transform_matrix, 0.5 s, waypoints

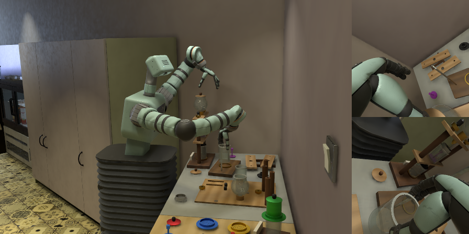R 480 -144 184, -1 0 -100, -52 85 1, 51, tips 12 5 105, 18 69 105, 3 69 105. L 378 117 452, -11 -2 -99, -96 -24 11, 81, tips 13 10 103, 18 -89 104, 3 -90 105. Base. Camera 602 -1947 697, -19 96 -20, 98 19 -3
right matrix: -0.853 -0.522 -0.010 0.480 -0.522 0.853 0.000 -0.144 0.008 0.006 -1.000 0.184; gripper: 0.051; thumb: 0.012 0.005 0.105; index: 0.018 0.069 0.105; middle: 0.003 0.069 0.105
left matrix: 0.239 -0.965 -0.110 0.378 -0.971 -0.238 -0.019 0.117 -0.008 0.112 -0.994 0.452; gripper: 0.081; thumb: 0.013 0.010 0.103; index: 0.018 -0.089 0.104; middle: 0.003 -0.090 0.105
base: 0.000 0.000 0.000

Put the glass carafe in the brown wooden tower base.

right matrix: -0.801 -0.598 0.005 0.572 -0.598 0.801 -0.003 -0.090 -0.002 -0.006 -1.000 0.180; gripper: 0.037; thumb: 0.012 0.026 0.103; index: 0.017 0.055 0.103; middle: 0.003 0.060 0.103
left matrix: 0.239 -0.965 -0.112 0.378 -0.971 -0.238 -0.020 0.117 -0.007 0.114 -0.993 0.452
